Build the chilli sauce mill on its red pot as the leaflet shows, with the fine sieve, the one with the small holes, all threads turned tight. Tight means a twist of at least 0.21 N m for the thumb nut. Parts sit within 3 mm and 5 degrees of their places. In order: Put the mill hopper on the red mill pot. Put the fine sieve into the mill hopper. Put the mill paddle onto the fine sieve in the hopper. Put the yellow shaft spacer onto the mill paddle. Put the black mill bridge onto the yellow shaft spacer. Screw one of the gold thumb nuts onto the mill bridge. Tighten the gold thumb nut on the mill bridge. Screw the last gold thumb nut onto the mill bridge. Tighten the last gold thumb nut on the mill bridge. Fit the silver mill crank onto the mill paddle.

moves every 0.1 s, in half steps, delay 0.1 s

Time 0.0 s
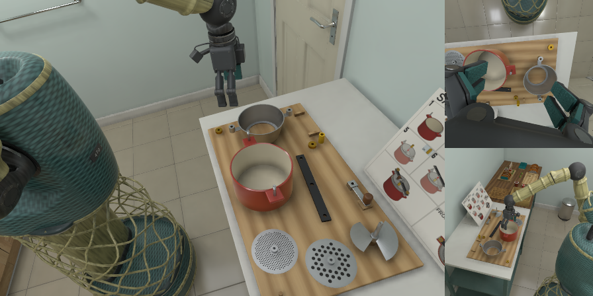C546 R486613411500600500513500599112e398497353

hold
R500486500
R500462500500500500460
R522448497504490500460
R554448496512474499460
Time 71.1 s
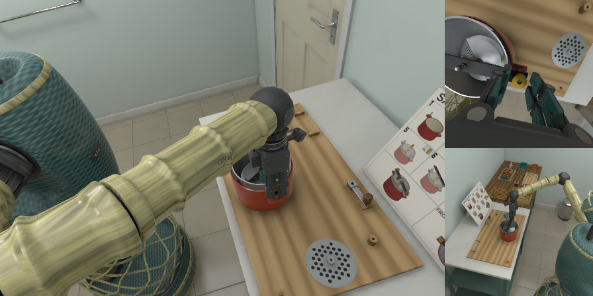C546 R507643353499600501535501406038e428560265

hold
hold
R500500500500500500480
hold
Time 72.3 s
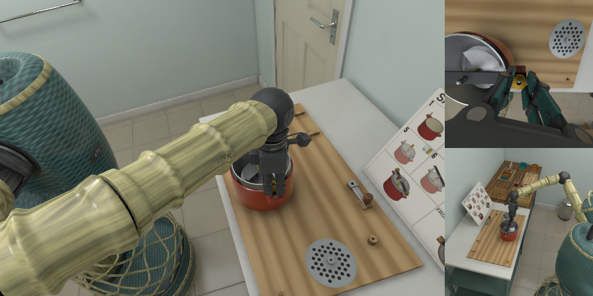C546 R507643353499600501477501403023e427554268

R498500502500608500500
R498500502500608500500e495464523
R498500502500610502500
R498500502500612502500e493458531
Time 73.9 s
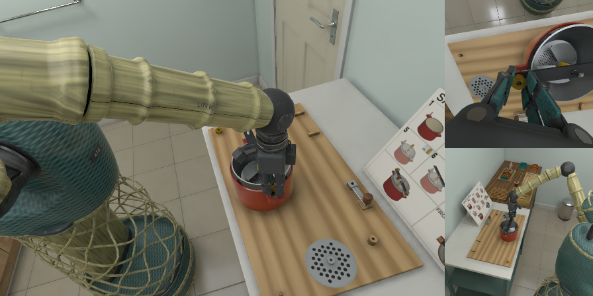C546 R507643352500600501539499592023e419517308

R497500506498612502500e492466589
R497498506498610502500
R497498506498612502500
R497498506498612502500e493478595
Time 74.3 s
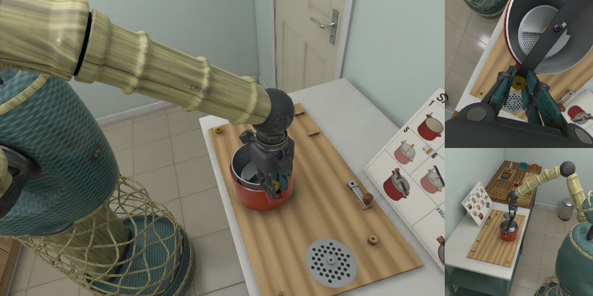C546 R507644352500600501594500533023e417510327

R497498506498610502500
R497498506500580502500
hold
R497498506500506500500
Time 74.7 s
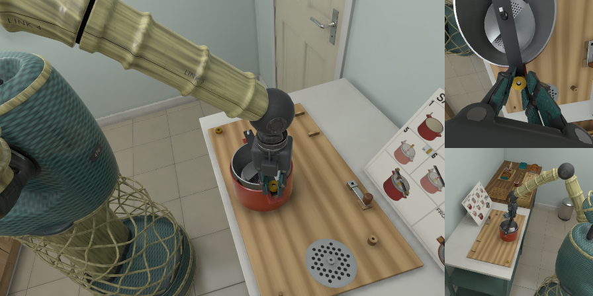C546 R507644352500600501595501467023e416508341

hold
R497498506500500502515
hold
hold
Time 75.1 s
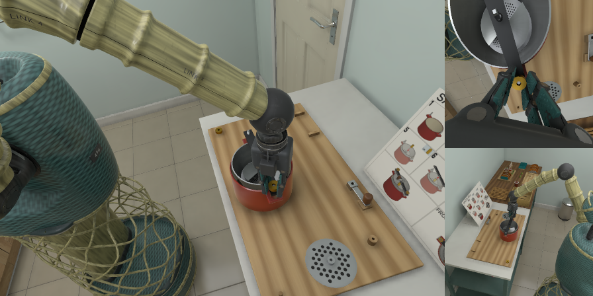C546 R507644353499600500594501467034e416508342

hold
R500500500500498500500
R500500500500466500500
R498500500502422500500e504508427
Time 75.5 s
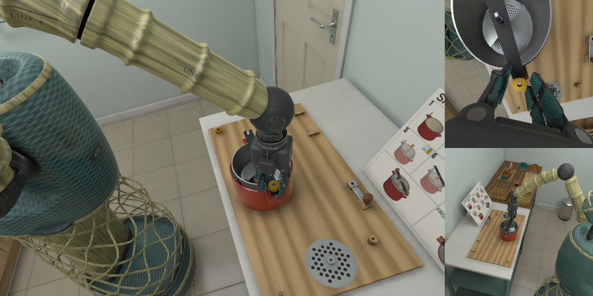C546 R507643353499600500595501470038e416508340

R500500498502396498500
R502500496502388498500e507520403
R500500500500388500500
R500500502500388500500e509532406
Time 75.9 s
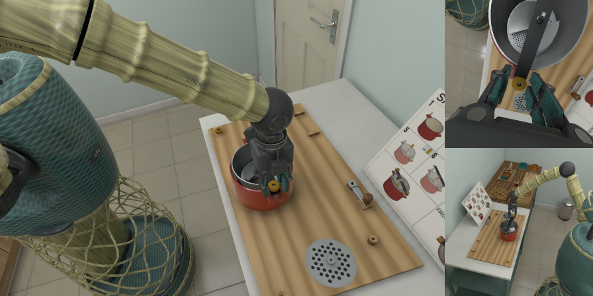C546 R507643353499600501590500544038e417512320

R500500502500388498500
R500500498502390498500e510540412
R500498500502390500500
R500500500500388500500e511548422
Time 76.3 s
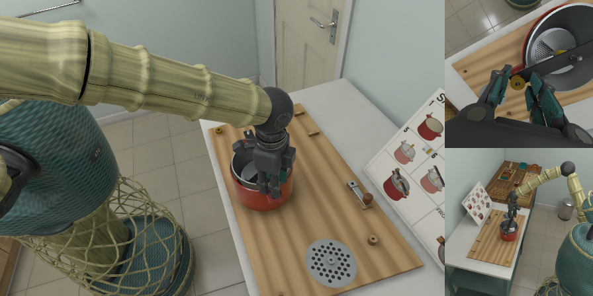C546 R507643353499600501517499598038e420520301

R500502500500388500500
R500500500500390500500e511550434
R500500500500390500500
R500500500500388498500e510550443
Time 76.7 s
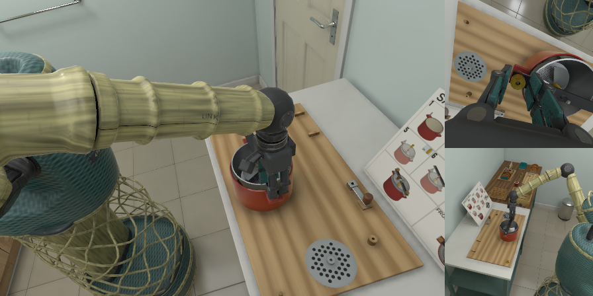C546 R507643353499600501447499585038e422530288

R500500502502388498500
R498500500502388500500e511550452
R498500500500388500500
R500500500500388500500e510548463
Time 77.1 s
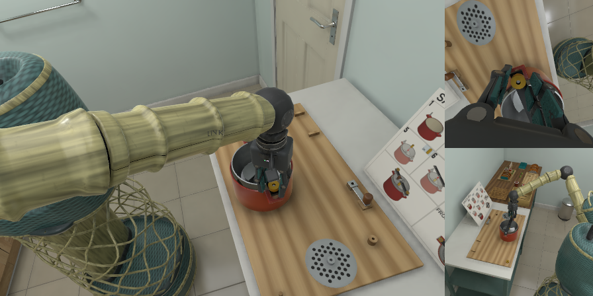C546 R507643353499600501402499518038e424541277

R500500502500390500500
R500502500500390500500e509544469
R500500502500390498500
R500500502502392498500e507540475
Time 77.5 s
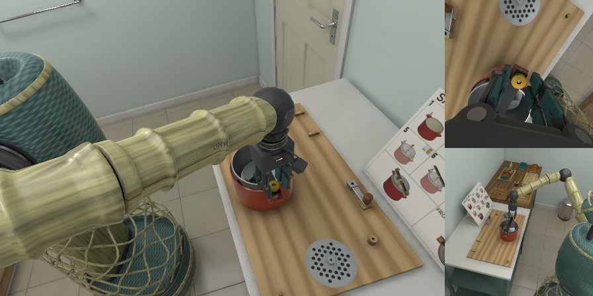C546 R507643353499600500427500432038e426550271

R500500502500392500500
R500500498500392500500e508540479
R500500500500394500500
R498502500500394500500e506536481
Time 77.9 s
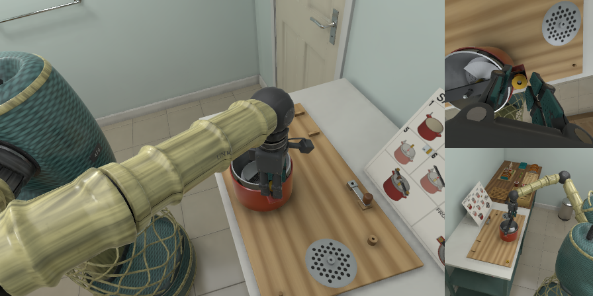C546 R507643353499600501498501400038e427558267

R500500500500414500500
R500500502500456500500
R500498502500488500500
hold
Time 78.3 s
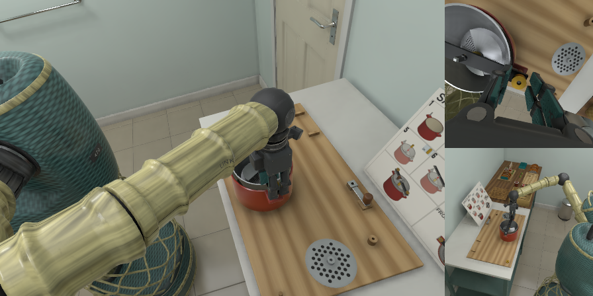C546 R507643353499600501537501407038e428561265

R498500500500500500500
R500500500500500500480
hold
hold
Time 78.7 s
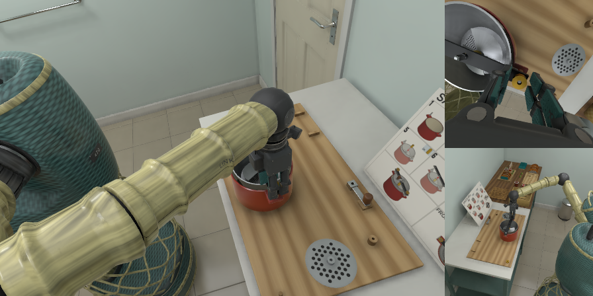C546 R507643353499600501537501407024e428561265

hold
R498500502
hold
R498500502500520500494
R498500502500562500500e497486506
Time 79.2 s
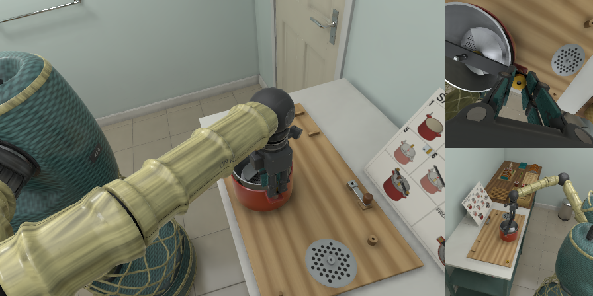C546 R507643353499600501535501406023e428560265

R498500502500594500500
R498500502500604500500e494470515
R498500502500606502500
R498500502500608502500e494466519
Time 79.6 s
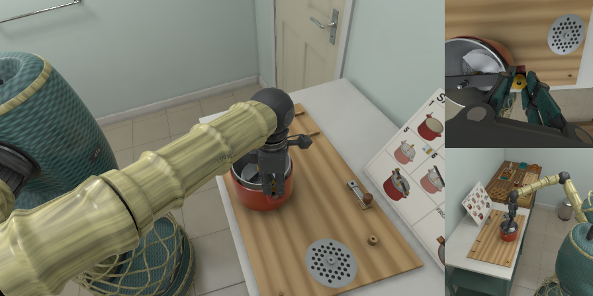C546 R507643353499600501460501408023e427554268

R498500502500608500500
R498500502498608500500e495462525
R498500502498608502500
R498500502500610502500
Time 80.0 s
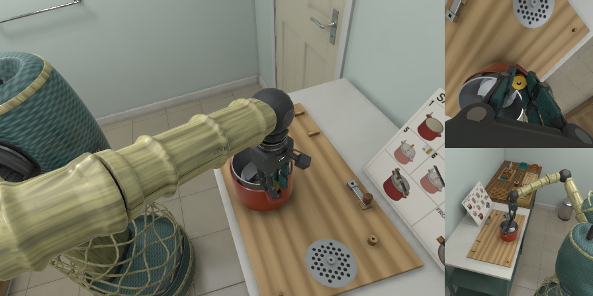C546 R507643353500600501410500455023e425546273

R498500502500612502500e492456533
R498500502500612502500
R498500504498612502500e493456541
R498500504498612502500
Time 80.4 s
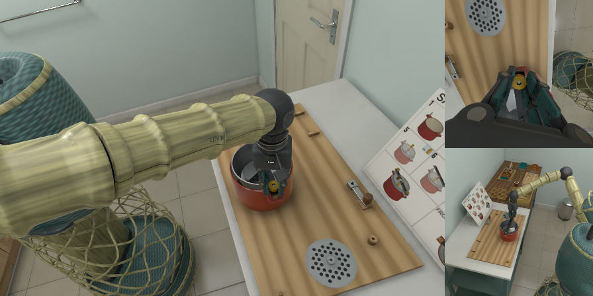C546 R507643353500600501407499536023e423537281

R496500504500612502500
R496500504500612500500e490450553
R496500504498612502500
R496500504500612502500e491454565
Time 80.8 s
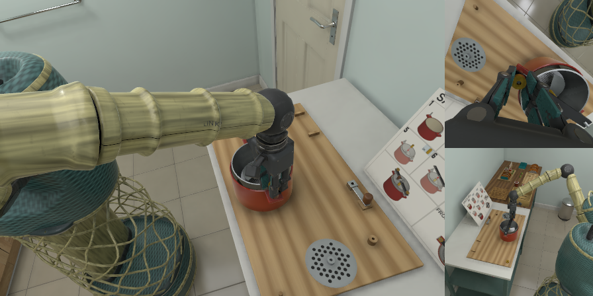C546 R507644353500600501474499596023e421526292

R496500504500612502500
R496500504500612502500e491456576
R497500506498612502500
R497500506498612502500e494462585
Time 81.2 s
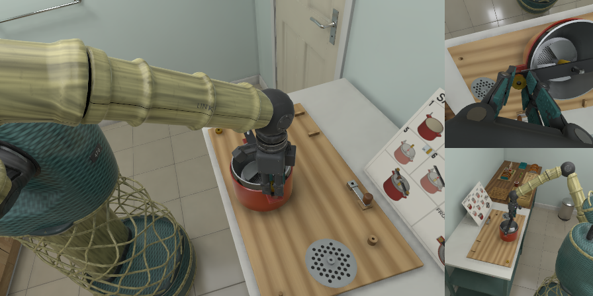C546 R507644352500600501553499584023e419517308

R497500506498612502500
R497500506500612502500
R497500506500612502500e492474591
R497500506498612502500
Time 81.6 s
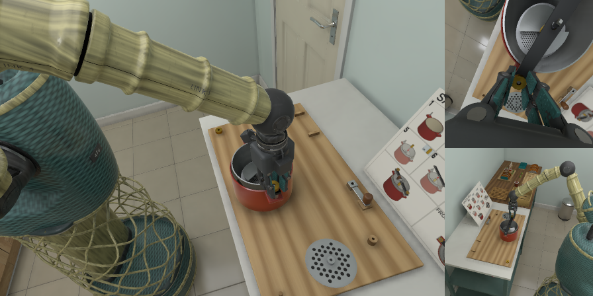C546 R507644352500600501596500527023e417510326

R497500506498604502500e494486589
R497500506500566502500
R497500506500524502500
hold
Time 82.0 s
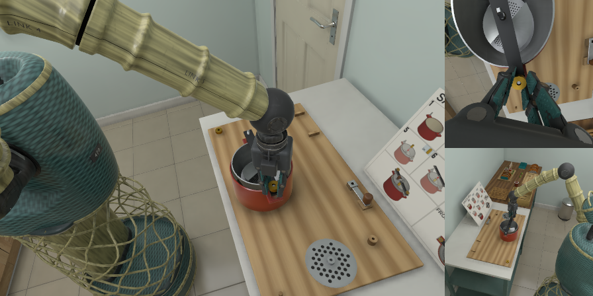C546 R507644352500600500595500468023e416508339

hold
R497500506502500500515
hold
hold
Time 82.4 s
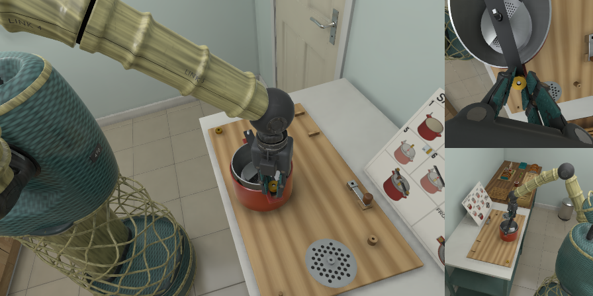C546 R507644353500600501594500467030e416508339

hold
R500500500500474500500
R500500498500432500500
R500500498500402500500
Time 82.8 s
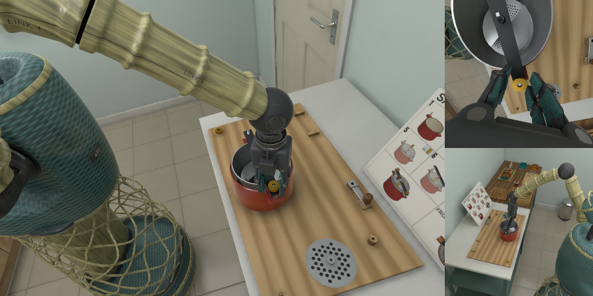C546 R507644353500600501599501489038e416509334

R500500498500392500500e509520406
R500500500500390500500
R500500500502392500500
R500500502502392500500e508536413
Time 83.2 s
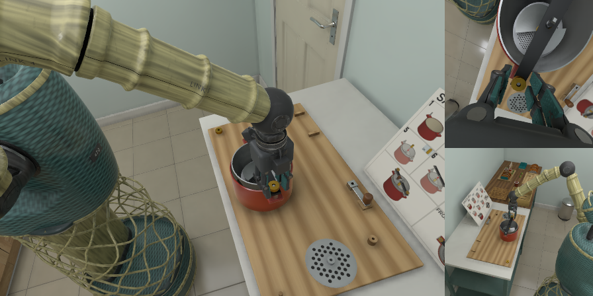C546 R507644353499600500582500557038e418514315

R500498500500392498500
R500500500500392498500e509542420
R500500502500390500500
R500500500500390500500
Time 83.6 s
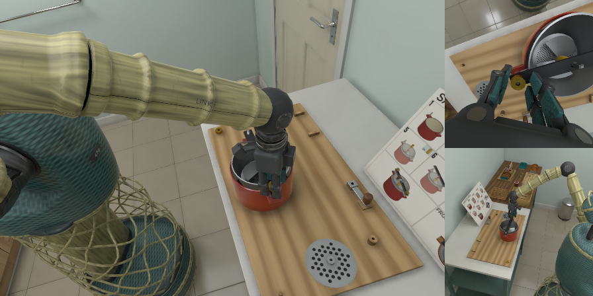C546 R507644353499600500516500599038e420523298

R500500500502392500500e510548432
R498500500502392500500
R500500498500392500500e512552442
R500500500500392498500
